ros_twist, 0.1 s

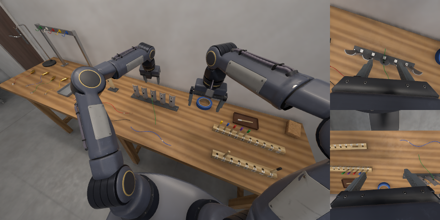R 445 -29 273, 0 0 -100, 0 100 0, 110. L 644 296 185, 25 3 -97, 12 -99 0, 70. Camera 47 24 682, 61 19 -77, 30 -95 0

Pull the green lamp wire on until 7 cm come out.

finished: true
